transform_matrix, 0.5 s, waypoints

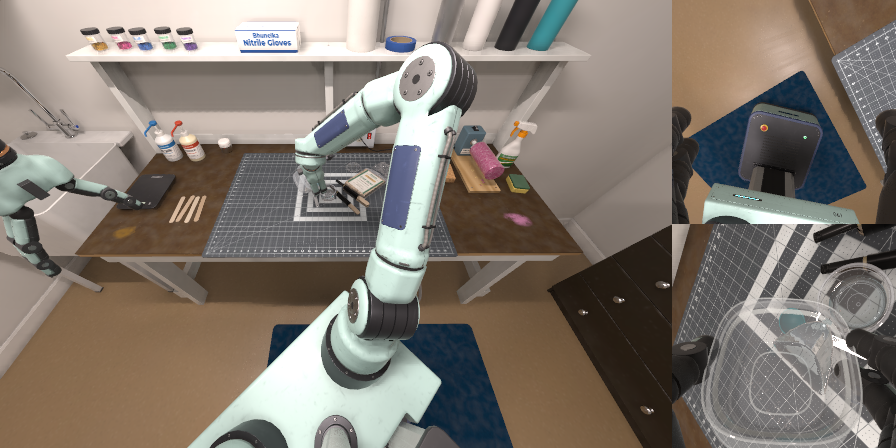R 591 -484 906, 47 -33 -82, -82 18 -55, 105, tips 0 -67 177, 15 63 178, -15 58 178. L 590 113 1118, 0 0 -100, 31 -95 0, 152, tips 0 92 177, 15 -91 178, -15 -91 178. Camera 24 -54 1507, 43 -43 -79, -71 -70 0
right matrix: -0.331 -0.817 0.473 0.591 -0.925 0.182 -0.333 -0.484 0.186 -0.547 -0.816 0.906; gripper: 0.105; thumb: 0.000 -0.067 0.177; index: 0.015 0.063 0.178; middle: -0.015 0.058 0.178
left matrix: 0.952 0.306 -0.002 0.590 0.306 -0.952 -0.001 0.113 -0.002 0.000 -1.000 1.118; gripper: 0.152; thumb: 0.000 0.092 0.177; index: 0.015 -0.091 0.178; middle: -0.015 -0.091 0.178

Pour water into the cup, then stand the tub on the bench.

right matrix: -0.304 -0.878 0.369 0.596 -0.891 0.125 -0.437 -0.479 0.338 -0.462 -0.820 0.897; gripper: 0.091; thumb: 0.000 -0.043 0.176; index: 0.015 0.042 0.177; middle: -0.015 0.040 0.177
left matrix: 0.952 0.306 -0.003 0.591 0.306 -0.952 -0.001 0.113 -0.003 0.000 -1.000 1.119
